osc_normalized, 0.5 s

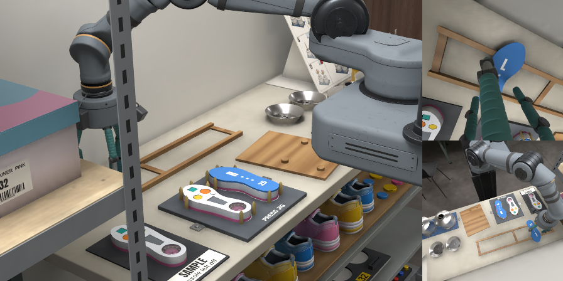R 618 216 47, 0 -1 -100, 91 -41 0, 87. Camera -386 1154 740, 55 -73 -41, -80 -60 -2

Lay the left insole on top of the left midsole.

[-0.017, 0.028, -0.116, 0.000, 0.001, -0.013, -0.36]
